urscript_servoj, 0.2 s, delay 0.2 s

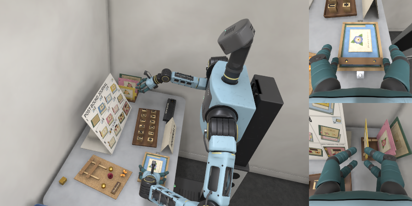R joints -16 34 9 111 27 -47 96, 512 -395 157, 77 -4 -64, -1 -100 6, 16, tips 19 -16 131, 19 16 131, -19 16 131, -19 -16 131. L joints -12 57 -30 106 100 -50 -2, 295 166 57, -1 -76 -65, -100 1 0, 112, tips 19 71 128, 19 -72 128, -19 -64 130, -19 65 129. Torso joints 761. Base. Camera 254 830 1083, 9 -76 -64, -98 -19 9
servoj([-0.2712, 0.5899, 0.1623, 1.9363, 0.4793, -0.8255, 1.6688]) # right
rq_move(219) # right
set_thumb([0.019, -0.016, 0.131]) # right
set_index([0.019, 0.016, 0.131]) # right
set_middle([-0.019, 0.016, 0.131]) # right
set_ring([-0.019, -0.016, 0.131]) # right
servoj([-0.2135, 1.0028, -0.5157, 1.8424, 1.7459, -0.8759, -0.0273]) # left
rq_move(0) # left
set_thumb([0.019, 0.071, 0.128]) # left
set_index([0.019, -0.072, 0.128]) # left
set_middle([-0.019, -0.064, 0.130]) # left
set_ring([-0.019, 0.065, 0.129]) # left
set_torso([0.761])
set_base([0.000, 0.000, 0.0000])

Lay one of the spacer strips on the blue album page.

servoj([-0.2721, 0.5900, 0.1629, 1.9371, 0.4794, -0.8253, 1.6688]) # right
set_middle([-0.019, 0.016, 0.132]) # right
servoj([-0.2070, 0.9797, -0.5264, 1.8123, 1.7390, -0.8777, -0.0470]) # left
set_middle([-0.019, -0.060, 0.132]) # left
set_ring([-0.019, 0.061, 0.131]) # left
set_base([0.000, 0.000, -0.0001])
